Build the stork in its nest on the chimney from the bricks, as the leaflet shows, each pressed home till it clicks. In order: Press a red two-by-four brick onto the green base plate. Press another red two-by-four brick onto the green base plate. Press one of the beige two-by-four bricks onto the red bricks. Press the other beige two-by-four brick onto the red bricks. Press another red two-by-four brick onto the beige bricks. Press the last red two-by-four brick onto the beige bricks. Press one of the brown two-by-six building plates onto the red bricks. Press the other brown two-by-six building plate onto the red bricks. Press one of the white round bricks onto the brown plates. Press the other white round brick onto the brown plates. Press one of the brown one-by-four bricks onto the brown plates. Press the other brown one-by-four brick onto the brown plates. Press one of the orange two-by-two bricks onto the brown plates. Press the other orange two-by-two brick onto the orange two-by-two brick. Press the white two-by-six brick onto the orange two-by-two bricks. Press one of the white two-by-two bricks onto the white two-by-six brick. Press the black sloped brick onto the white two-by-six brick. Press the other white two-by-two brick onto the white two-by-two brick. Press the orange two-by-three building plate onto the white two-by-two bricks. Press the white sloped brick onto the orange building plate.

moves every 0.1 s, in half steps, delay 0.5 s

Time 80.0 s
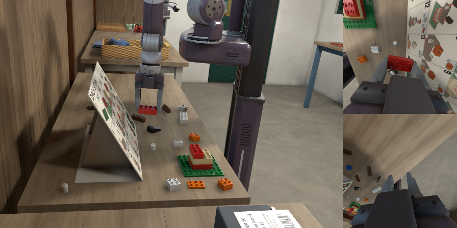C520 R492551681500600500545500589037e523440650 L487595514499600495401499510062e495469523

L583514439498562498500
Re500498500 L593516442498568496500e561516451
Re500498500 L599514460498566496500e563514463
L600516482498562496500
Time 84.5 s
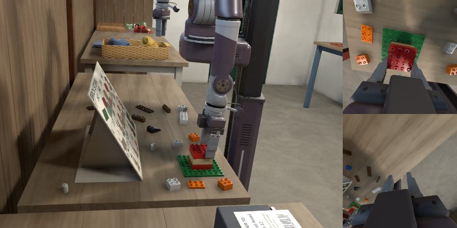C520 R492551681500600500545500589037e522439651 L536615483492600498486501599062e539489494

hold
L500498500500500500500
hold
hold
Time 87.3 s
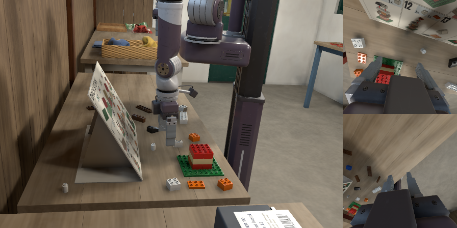C520 R491551681500600500545500589037e522439651 L498606491503600503474498597094e498480496

L491500544502494502500
L495500532504496500500
L495502532504496500500
L495502534504496500500
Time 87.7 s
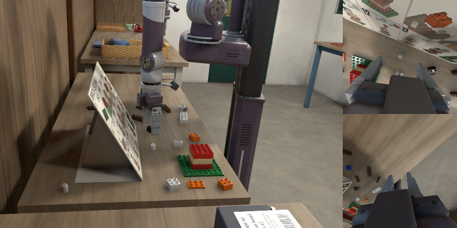C520 R492551681500600500545500589037e522439651 L487607512501600499464501593094e493481519

L497500532502496502500
L497500534500496502500
L493502558500492500500
L491504588500488500500
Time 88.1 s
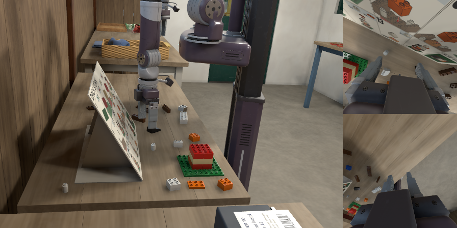C520 R492551681500600500545500589037e522439651 L485608521501600499461501592094e492482524

L490506604500488500500
L492506608502488500500
L490504608502486502500
L490504606502486502500
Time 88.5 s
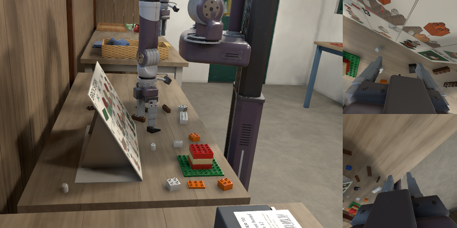C520 R492551681500600500545500589037e522439651 L483608530500600500457500590094e491482533

L492506606502486500500
L492508608502486500500
L492508608502486500500
L494508608504488500500
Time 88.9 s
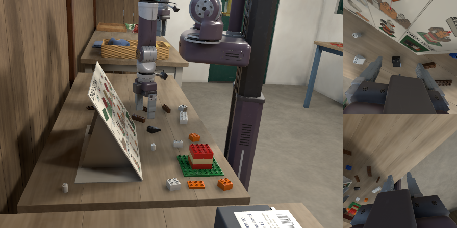C520 R491551681500600500545500589037e522439651 L481609553501600499448501585094e489483553

L498510602504488500500
L500510594502488502500
L501510576502490502500
L501508552502494500500
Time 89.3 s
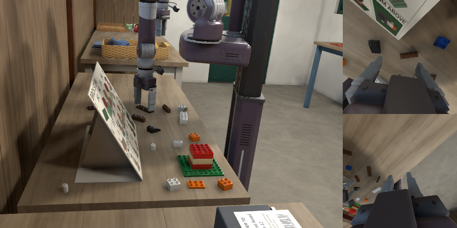C520 R492551681500600500545500589037e522439651 L479611577500600498439501579094e485485575

L501508536502496500500
L501508532502496500500
L500508528
L502510518
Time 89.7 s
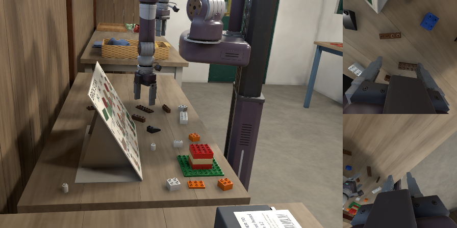C520 R491551681500600500545500589037e522439651 L478613597500600499432501574094e484487590

L504510510
L502506504
hold
hold
